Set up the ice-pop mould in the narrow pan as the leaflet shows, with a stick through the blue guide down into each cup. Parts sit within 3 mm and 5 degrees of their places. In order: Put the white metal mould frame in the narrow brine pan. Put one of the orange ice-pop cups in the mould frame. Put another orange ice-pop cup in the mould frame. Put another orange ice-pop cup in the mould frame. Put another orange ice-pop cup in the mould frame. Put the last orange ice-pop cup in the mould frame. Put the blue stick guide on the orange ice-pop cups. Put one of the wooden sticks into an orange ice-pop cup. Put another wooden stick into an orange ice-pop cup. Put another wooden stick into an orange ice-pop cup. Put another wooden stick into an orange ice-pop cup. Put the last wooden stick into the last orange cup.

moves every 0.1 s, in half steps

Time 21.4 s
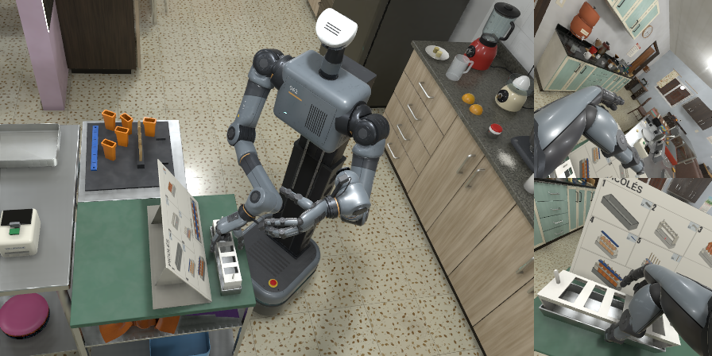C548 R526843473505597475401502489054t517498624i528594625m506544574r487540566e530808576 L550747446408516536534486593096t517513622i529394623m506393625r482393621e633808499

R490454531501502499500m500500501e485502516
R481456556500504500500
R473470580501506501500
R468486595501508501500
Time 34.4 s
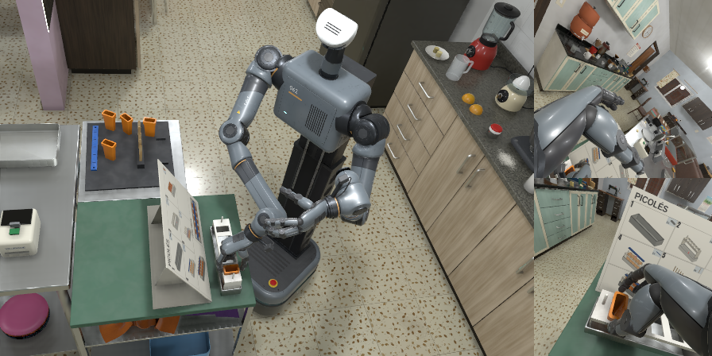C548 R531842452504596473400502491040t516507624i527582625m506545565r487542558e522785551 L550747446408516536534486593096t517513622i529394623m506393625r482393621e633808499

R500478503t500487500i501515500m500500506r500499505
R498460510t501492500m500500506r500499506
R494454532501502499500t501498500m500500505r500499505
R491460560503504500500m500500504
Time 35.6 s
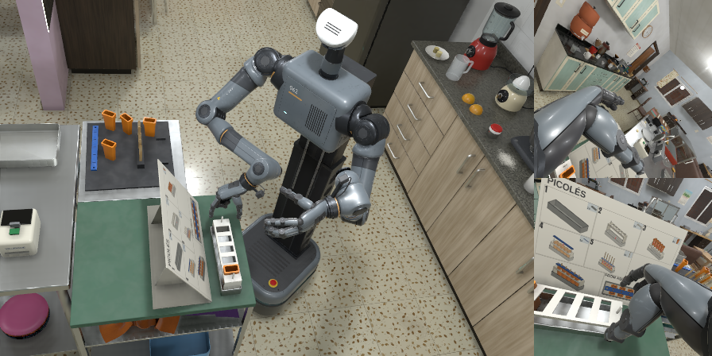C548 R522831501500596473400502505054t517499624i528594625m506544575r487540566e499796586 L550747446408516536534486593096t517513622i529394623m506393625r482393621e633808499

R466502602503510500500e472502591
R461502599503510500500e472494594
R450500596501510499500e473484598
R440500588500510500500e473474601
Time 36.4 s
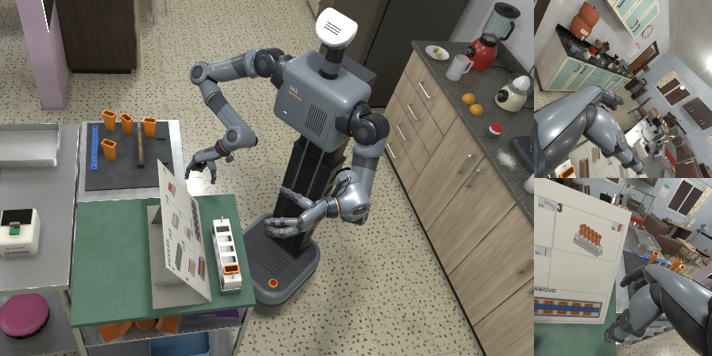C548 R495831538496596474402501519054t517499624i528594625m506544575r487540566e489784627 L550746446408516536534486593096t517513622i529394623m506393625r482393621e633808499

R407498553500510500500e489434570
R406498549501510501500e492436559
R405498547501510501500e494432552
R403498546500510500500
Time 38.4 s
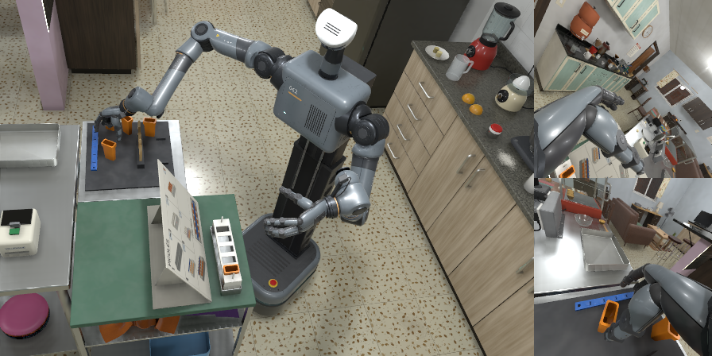C548 R405833581489597477412501547054t517499624i528594625m506544575r487540566e486753647 L550747446408516536534486593096t517513622i529394623m506393625r482393621e633809499

R501500499
hold
R501502499t500501500i500499500
R500512497t500503500i500497500
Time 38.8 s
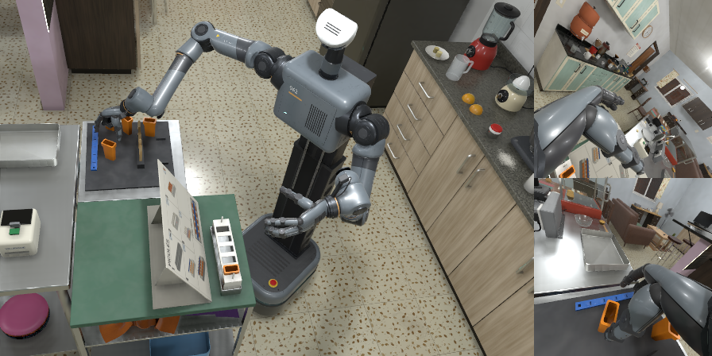C548 R405833581489597477412501547054t517499624i528594625m506544575r487540566e486753647 L550747446408516536534486593096t517513622i529394623m506393625r482393621e633808499

R500524497t500503500
R499534496t500503500i500497500
R500538494500498500500t500503500i500497500
R500534494t500503500i500497500
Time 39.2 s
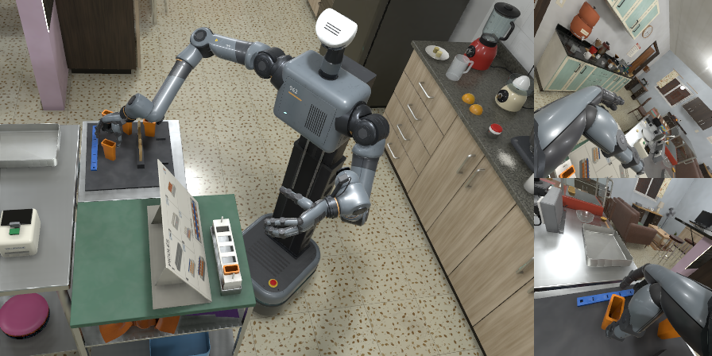C548 R405841580489597477411501546047t517503624i527590625m506544575r487540566e486759645 L550747446408516536534486593096t517513622i529394623m506393625r482393621e633809499

R500526497t500503500i500497500
R501514499t500503500i500497500
Ri500497500
Rt500503500i500497500
R500500500i500497500
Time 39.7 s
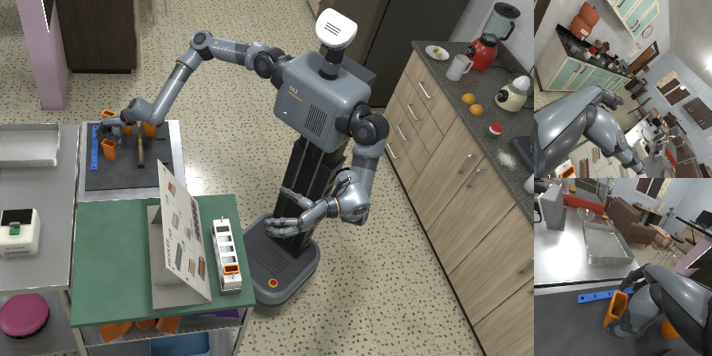C548 R405844580489597477411501546042t517506624i527586625m506544575r487540566e486762644 L550747446408516536534486593096t517513622i529394623m506393625r482393621e633809499

Ri500497500
Rt500502500i500497500
Rt499502500i499496500
Ri499496500
Rt500502500i500496500
Ri500495500
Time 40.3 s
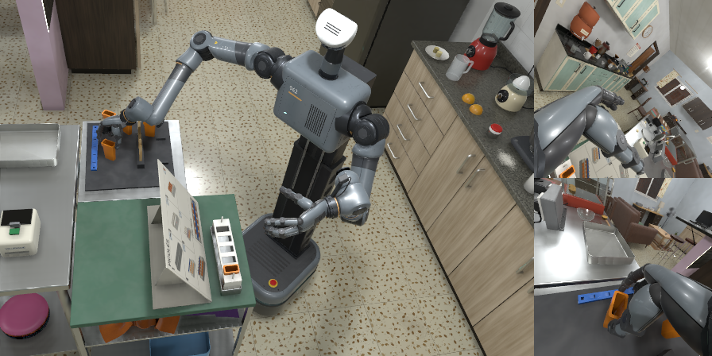C548 R405844580489597477411501546036t517509624i527580625m506544575r487540566e486762644 L550747446408516536534486593096t517513622i529394623m506393625r482393621e633809499

Rt500502500i499495500
Rt500503500i500494500
Rt500499500i500498500
Rt500504500i499494499m500500499r500500499
R500496500t500510499i499490498m500500497r500500497
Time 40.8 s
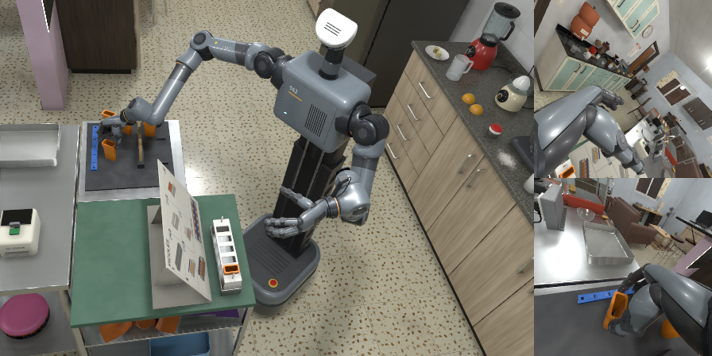C548 R405844580489597477411501546033t517510624i526575625m506544575r487540566e486762644 L550747446408516536534486593096t517513622i529394623m506393625r482393621e633809499

R500478500t501513499i499489498
R500456500m500500497r500500497
R503428500t502514499i499487498m500500497r500500497
R509408498m500500497r500500497e502428517
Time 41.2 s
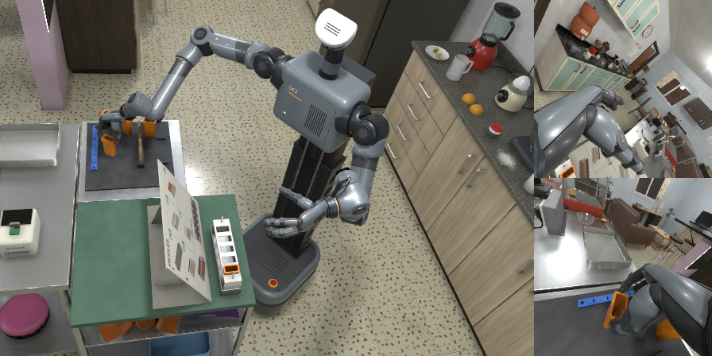C548 R405835580489597477411501546031t516512624i526574625m506544571r487540562e486756646 L550747446408516536534486593096t517513622i529394623m506393625r482393621e633809499

R523400492499498499500t502513499i499487497m500500497r500500497
R539404483499496499500
R562426476501494499500m500500497r500501497
R579446468501492499500
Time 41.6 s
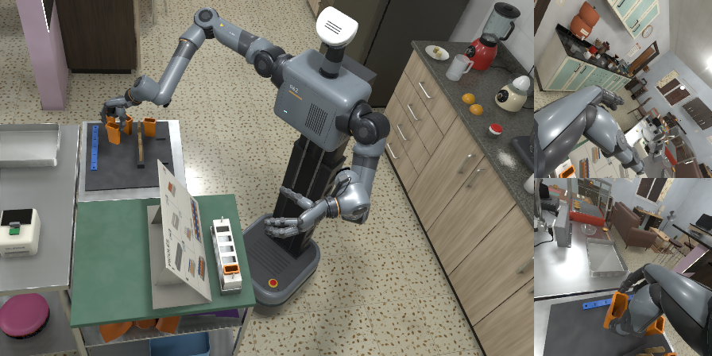C548 R413815576490597476410502544031t516511624i526574625m506544567r487540559e487738649 L550747446408516536534486593096t517513622i529394623m506393625r482393621e633808500

R592470461500490500500
R598488459500490500500t503513499m500500497r500501499
R599496460501490499500
R599500460500490497500
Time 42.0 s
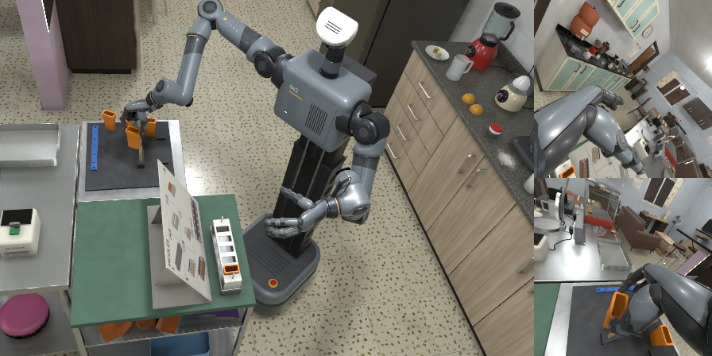C548 R434811568491597476407501538031t516511624i526574625m506544564r487542557e489731650 L550747446408516536534486593096t517513622i529394623m506393625r482393621e633808500

R598500459499490499500
R598502459500490500500e493526495
R599500457500490500500
R596500460500490500500
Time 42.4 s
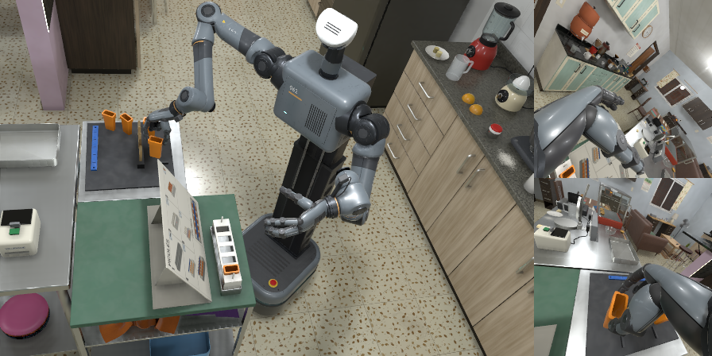C548 R455811559493596475405501531031t517511624i526574625m506544563r487542557e488736650 L550747446408516536534486593096t517513622i529394623m506393625r482393621e633808499

R579502465501492499500e493604495
R559504473501494499500e513662505
R546504482499496499500e543692499
R544502486500496500500e562686481
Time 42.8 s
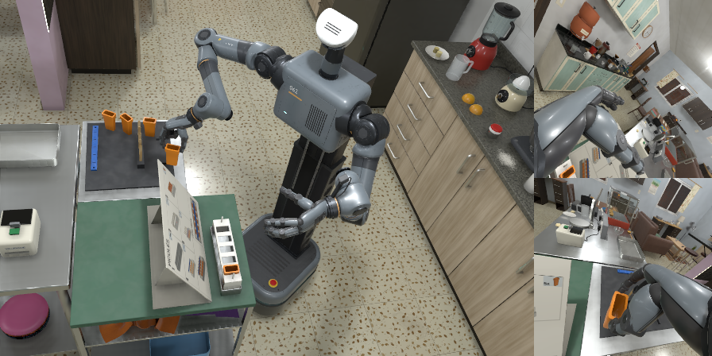C548 R470811552495596474403501526031t517511624i526574625m506544563r487542557e491767649 L550747446408516536534486593096t517513622i529394623m506393625r482393621e633808499

R556502481500496500500e577674456
R570504473500494500500e587654438
R572502469503494500500e575616436
R559502473503494500500e546566447
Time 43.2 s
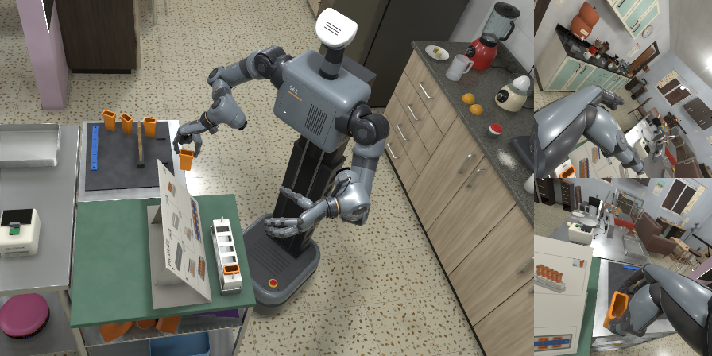C548 R483810548496597474402501522031t517511624i526574625m506544563r487542557e507799638 L550747446408516536534486593096t517513622i529394623m506393625r482393621e633808499

R546502476500494500500e521532464
R539502480e510518472
R538502479500496500500e550544459
R548502469500494500500e604572436
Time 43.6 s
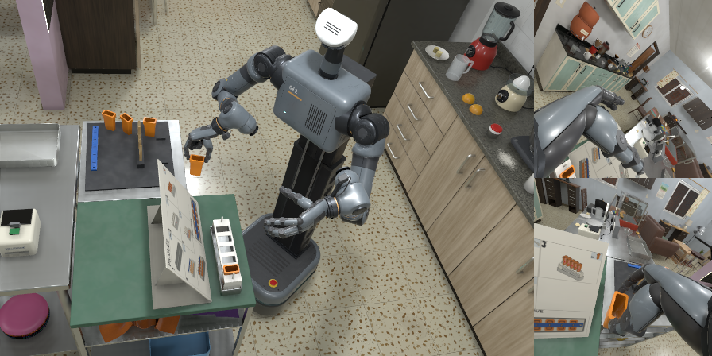C548 R492811543496596474402501519031t517511624i526574625m506544563r487542557e514806629 L550746446408517536534486593096t517513622i529394623m506393625r482393621e633808499

R570502452500492500500e623568419
R580500437500490500500e604544415
R578500425500490500500e575524417
R565500418500490500500e551510417
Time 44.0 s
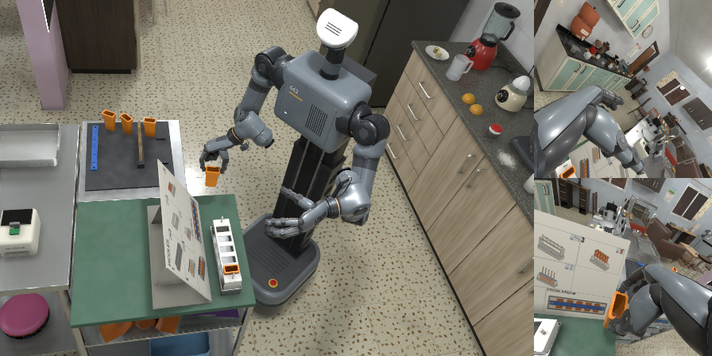C548 R508811530498597474401501512031t517511624i526574625m506544563r487542557e536817611 L551747446408516536534486593096t517513622i529394623m506393625r482393621e633808499

R554500412500490500500e532500419
R548500407500490500500e516494420
R539500401500490500500e507488420
R532500397499490499500e492482420
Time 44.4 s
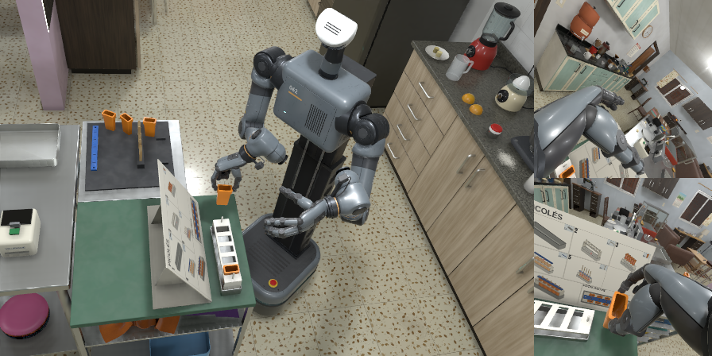C548 R519811509499597475400500505031t517511624i526574625m506544563r487542557e541816593 L550747446408516536534486593096t517513622i529394623m506393625r482393621e633808499

R525500398499492499500e463472422
R520500397499492499500e444464421
R517498397497492500500e449458422
R517498397497492500500e458452425
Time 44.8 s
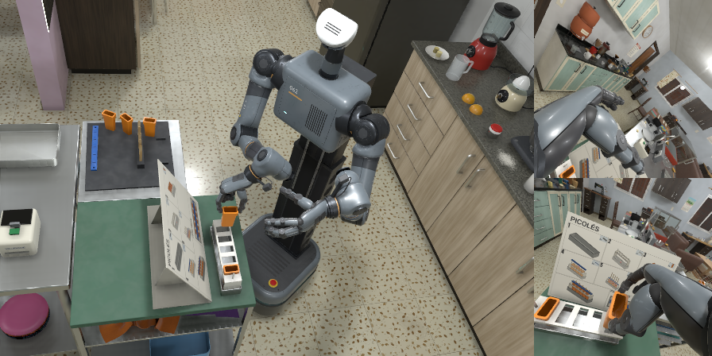C548 R524811486501597475400500499031t517511624i526574625m506544563r487542557e532808575 L550747446408516536534486593096t517513622i529394623m506393625r482393621e633808499

R518498396499492499500e458442425
R518508404499492499500e460442433
R513530423499492499500e476456454
R505546446e483472475
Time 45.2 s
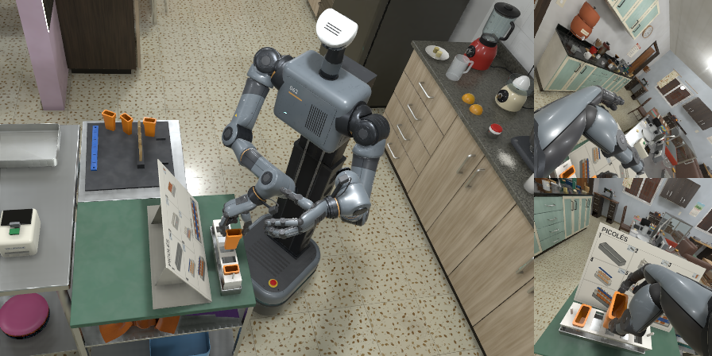C548 R528812468502597475400500493031t517511624i526574625m506544563r487542557e525797561 L551747446408516536534486593096t517513622i529394623m506393625r482393621e633808499

R501548475e486488494
R497538494e491500505
R499520501
hold
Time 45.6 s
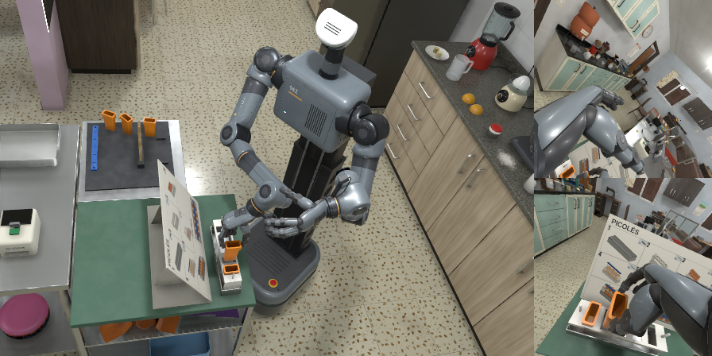C548 R529821462503597475400501492031t517511624i526574625m506544563r487542557e524795560 L550747446408516536534486593096t517513622i529394623m506393625r482393621e633808499

hold
hold
hold
hold
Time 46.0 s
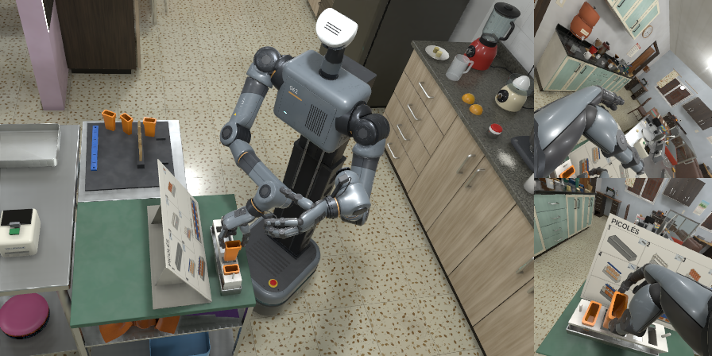C548 R529821463503597474400501492031t517511624i526574625m506544563r487542557e524795560 L550747446408516536534486593096t517513622i529394623m506393625r482393621e633808499

R497498500
hold
hold
hold
R497504500500500497500
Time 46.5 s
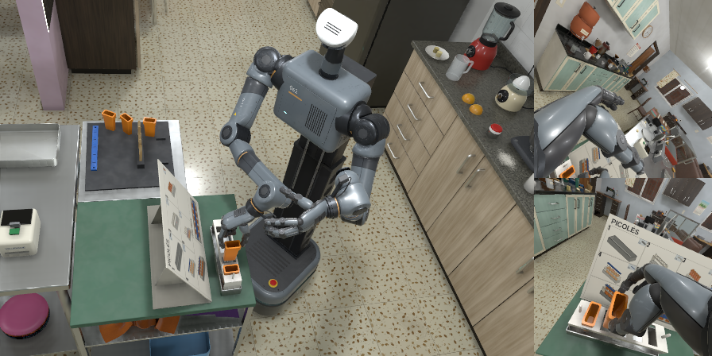C548 R529821462503597474400501492031t517511624i526574625m506544563r487542557e523795560 L550747446408516536534486593096t517513622i529394623m506393625r482393621e633808499

R497508500500498494500
R497524500
R499542501
R499556501
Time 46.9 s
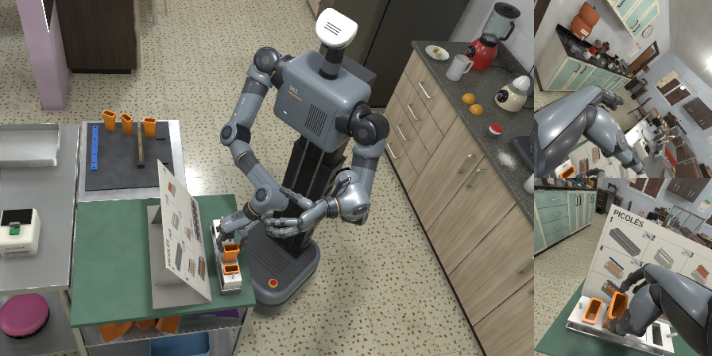C548 R528828462506597475400503491031t517511624i526574625m506544563r487542557e524797562 L550747446408516536534486593096t517513622i529394623m506393625r482393621e633808499

R500560500
R501556499
R500546500
R500534500e498502504
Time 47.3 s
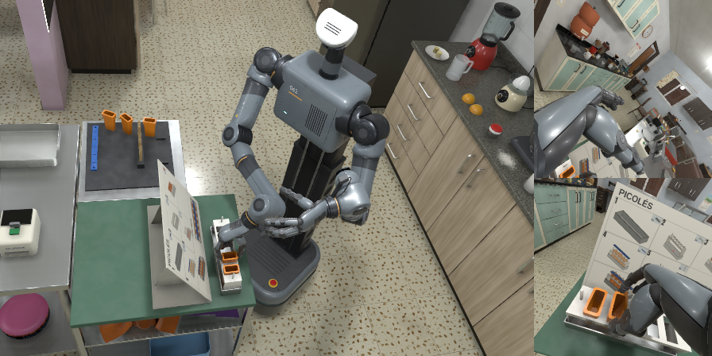C548 R528839462505597475400503491031t517511624i526574625m506544563r487542557e525799563 L550747446408516536534486593096t517513622i529394623m506393625r482393621e633808499

R499524501
R499510501
hold
R501500501
hold
R500500500
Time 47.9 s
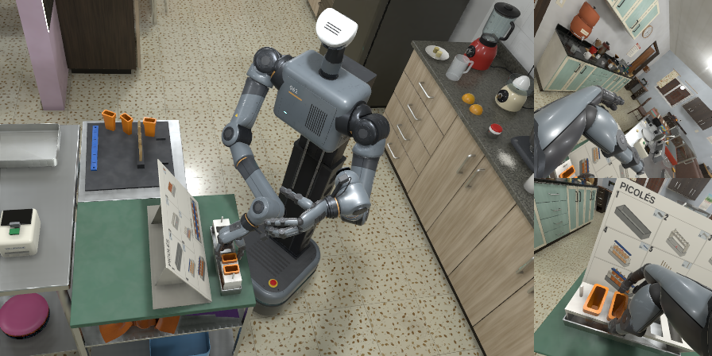C548 R528842462506597475400503491031t517511624i526574625m506544563r487542557e525799564 L550747446408516536534486593096t517513622i529394623m506393625r482393621e633808499

hold
Rt501507500i499494499
R500500500499500501500t500501500i500500501
Rt500499500i500501500
Rt500498500i500501500
R500500500499500499500t500498500i500502499
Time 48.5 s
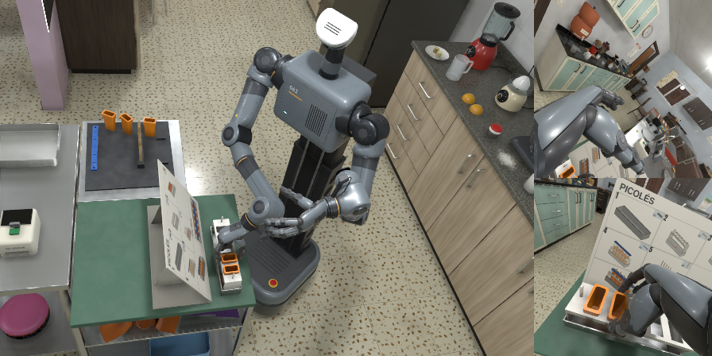C548 R528842462505596474400503491034t516509624i526576625m506544563r487542557e525799564 L550747446408516536534486593096t517513622i529394623m506393625r482393621e633808499

Rt500497500i500502500
Rt500493500i501511500m500499504r500499504
Rt500488500i501516500m500500506r500499505
R500488503i501514500m500501507r500498506
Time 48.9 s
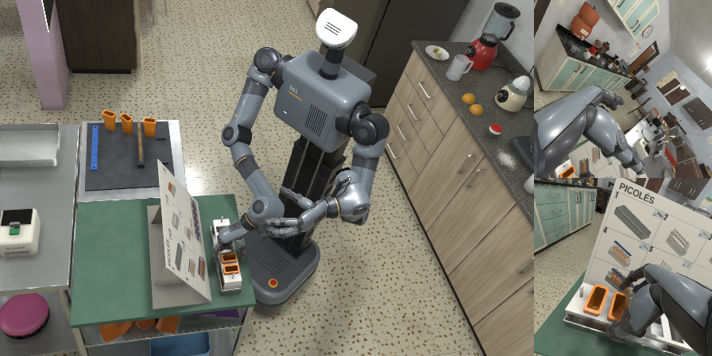C548 R528841462506596473400503491050t516500624i527589625m506544568r487541561e525799564 L550747446408516536534486593096t517513622i529394623m506393625r482393621e633808499

R500466506t501495500m500500506r500499506
R493454522503502500500t500501500m500500505
R484456550t500502500m500500504
R474470578501504501500m500500502
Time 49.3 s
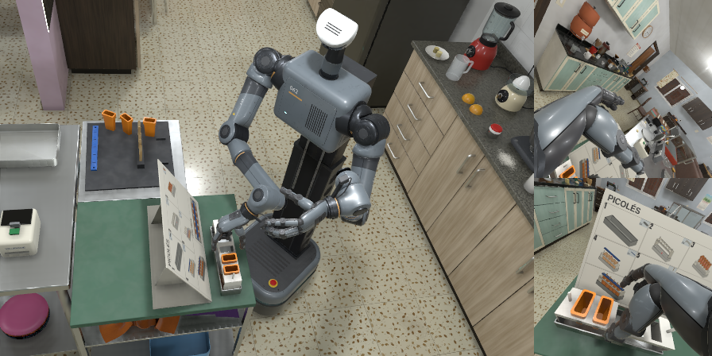C548 R526833470505596474400503492054t517499624i528593625m506544574r487540566e522801568 L551747446408516536534486593096t517513622i529394623m506393625r482393621e633808499

R466486596r500500501e461530579
R462498606500504500500e461528590
R462500609503504500500e468524595
R463500608503504500500e473518598
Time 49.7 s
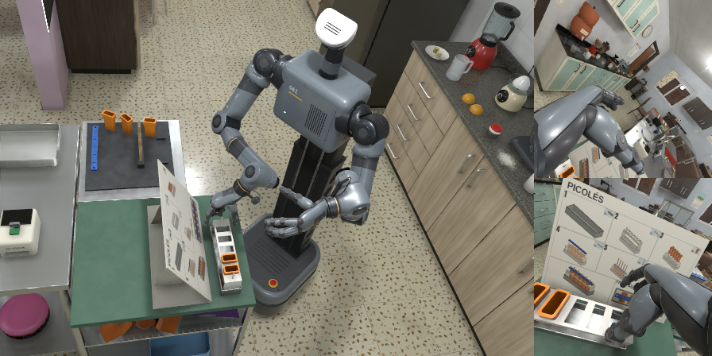C548 R518831493504596474400503495053t517499624i528593625m506544575r487540567e515807587 L550747446408516536534486593096t517513622i529394623m506393625r482393621e633808499

R462500606501506501500e476510601
R459500606501506501500e479504604
R456502606e480496608
R452502604500504500500e482486610
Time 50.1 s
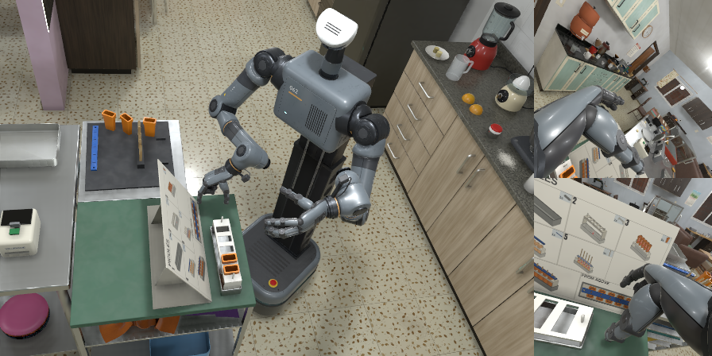C548 R510831513503596474400503498053t517499624i528593625m506544575r487540567e510808610 L551747446408516536534486593096t517513622i529394623m506393625r482393621e633808499

R449500601500506500500e487476610
R448498600501506501500e490468610
R445498597501504501500e493458610
R441500595501504501500e499446610
